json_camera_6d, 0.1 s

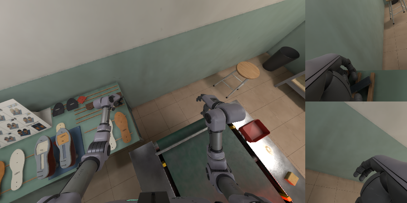R 299 30 635, 0 39 92, -4 -92 39, 71, tips 15 4 125, 24 89 125, 5 89 125, -11 40 66, -27 38 59. L -300 9 917, 0 39 92, -45 82 -35, 16, tips 15 -25 109, 23 -68 109, 5 -44 75, -11 -40 66, -27 -38 60. Base. Camera 1652, 0 -39 -92
{"right": {"position": [0.299, 0.030, 0.635], "rotation": [-0.999, 0.033, -0.018, -0.037, -0.918, 0.394], "gripper": 0.071, "thumb": [0.015, 0.004, 0.125], "index": [0.024, 0.089, 0.125], "middle": [0.005, 0.089, 0.125], "ring": [-0.011, 0.040, 0.066], "little": [-0.027, 0.038, 0.059]}, "left": {"position": [-0.300, 0.009, 0.917], "rotation": [0.892, 0.416, -0.175, -0.451, 0.822, -0.348], "gripper": 0.016, "thumb": [0.015, -0.025, 0.109], "index": [0.023, -0.068, 0.109], "middle": [0.005, -0.044, 0.075], "ring": [-0.011, -0.040, 0.066], "little": [-0.027, -0.038, 0.060]}, "base": [0.000, 0.000, 0.000]}

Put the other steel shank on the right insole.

{"right": {"position": [0.299, 0.030, 0.635], "rotation": [-0.999, 0.033, -0.018, -0.037, -0.918, 0.394], "gripper": 0.070, "thumb": [0.015, 0.003, 0.125], "index": [0.025, 0.089, 0.125], "middle": [0.005, 0.090, 0.125], "ring": [-0.011, 0.040, 0.066], "little": [-0.027, 0.038, 0.059]}, "left": {"position": [-0.299, 0.009, 0.917], "rotation": [0.892, 0.416, -0.175, -0.451, 0.822, -0.348], "gripper": 0.010, "thumb": [0.015, -0.030, 0.108], "index": [0.022, -0.064, 0.109], "middle": [0.005, -0.044, 0.075], "ring": [-0.011, -0.040, 0.066], "little": [-0.027, -0.038, 0.059]}, "base": [0.000, 0.000, 0.000]}
